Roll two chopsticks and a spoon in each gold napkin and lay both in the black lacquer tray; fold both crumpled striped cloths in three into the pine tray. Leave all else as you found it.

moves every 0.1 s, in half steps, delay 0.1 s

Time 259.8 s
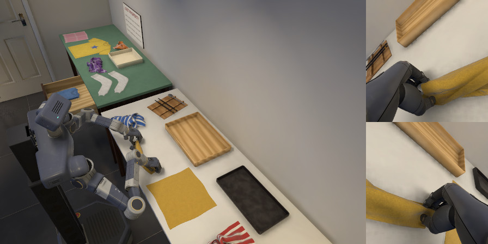C541 R453833514500600500586500550015t515534623i521563626m504564625r486566622l471567610e440794423 L418834574500600500413500450026t515475624i521436627m504432626r487429624l470429611e331796605

Rt500496500m500503500l501503499 Lt500503500i499495499m500495500
Ri500499500l501502500 Lt500499500
Rt500501500
hold
hold
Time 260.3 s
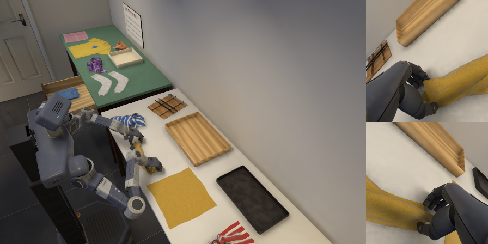C541 R453833514500600500586500550037t515521624i521572625m504572625r487573622l472575609e440794423 L418834574500600500413500450045t515484624i521423625m504424625r488422622l472421609e331796605

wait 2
R498498500
L500498500
R498496500
L498496500
R498496498
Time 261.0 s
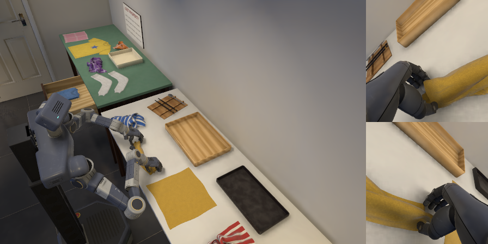C541 R453833514500600500586500550036t515521624i521572625m504572625r487573622l472575609e440794423 L418834574500600500413500450045t515483624i521423625m504424625r488422622l472421609e331796605

R500494498
R500492498 L500498498
R499490496e504490499 L500494500
R499484494e506486499 L498490502
R499480494 L494486501e501490504
